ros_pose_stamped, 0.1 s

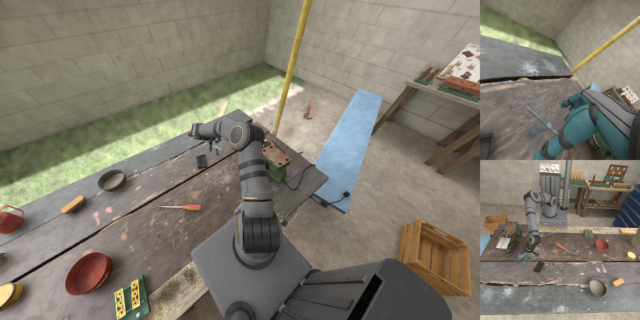R 591 -178 892, 0 -1 -100, 35 -94 1, 57, tips 12 -8 104, 14 86 105, 5 36 66. Base. Head -38 52. Camera -1 111 1559, 49 -39 -78, -62 -78 0
pose: {position: {x: 0.5906, y: -0.1776, z: 0.8917}, orientation: {x: 0.984, y: 0.180, z: -0.001, w: 0.003}}
gripper: {position: 0.0571}
thumb: {thumb_x: 0.0124, thumb_y: -0.0085, thumb_z: 0.1039}
index: {index_x: 0.0140, index_y: 0.0861, index_z: 0.1049}
middle: {middle_x: 0.0051, middle_y: 0.0362, middle_z: 0.0661}
base: {forward: 0.0000, left: 0.0000, turn_left: 0.000}
head: {pan: -0.669, tilt: 0.899}

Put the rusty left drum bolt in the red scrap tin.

pose: {position: {x: 0.5905, y: -0.1776, z: 0.8917}, orientation: {x: 0.984, y: 0.180, z: 0.000, w: 0.003}}
gripper: {position: 0.0604}
thumb: {thumb_x: 0.0125, thumb_y: -0.0106, thumb_z: 0.1032}
index: {index_x: 0.0136, index_y: 0.0889, index_z: 0.1038}
middle: {middle_x: 0.0050, middle_y: 0.0362, middle_z: 0.0628}
head: {pan: -0.667, tilt: 0.899}
